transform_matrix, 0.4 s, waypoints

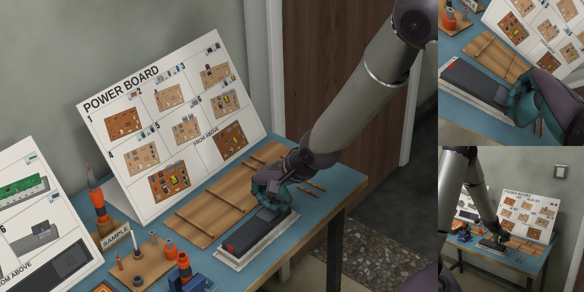R 494 196 41, 0 0 -100, 93 37 0, 0, tips 18 37 106, 19 51 108, 6 43 74, -10 40 66, -21 39 59. Camera -313 596 903, 75 -28 -60, -41 -91 -9
matrix: -0.370 0.929 0.003 0.494 0.929 0.370 -0.002 0.196 -0.003 0.002 -1.000 0.041; gripper: 0.000; thumb: 0.018 0.037 0.106; index: 0.019 0.051 0.108; middle: 0.006 0.043 0.074; ring: -0.010 0.040 0.066; little: -0.021 0.039 0.059

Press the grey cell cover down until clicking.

matrix: -0.370 0.929 0.004 0.495 0.929 0.370 -0.002 0.196 -0.003 0.003 -1.000 0.033; thumb: 0.018 0.041 0.105; index: 0.019 0.050 0.107; middle: 0.006 0.043 0.073; ring: -0.010 0.040 0.065; little: -0.021 0.039 0.060
